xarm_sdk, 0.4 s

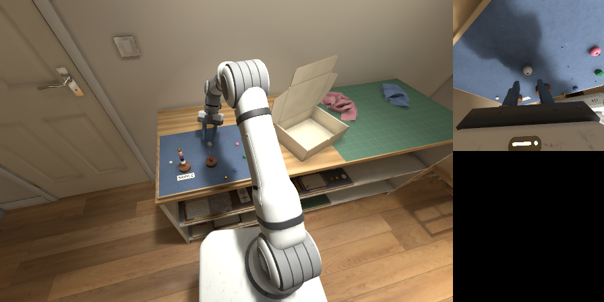R 581 178 856, -47 18 -87, -35 -94 -1, 37. Camera 0 143 1456, 63 -6 -77, -9 -100 0
arm.set_servo_cartesian([580.8, 177.7, 855.8, -179.6, 29.9, -20.0])
arm.set_gripper_position(284)

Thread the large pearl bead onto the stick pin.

arm.set_servo_cartesian([581.2, 177.8, 826.0, -179.6, 30.0, -20.1])
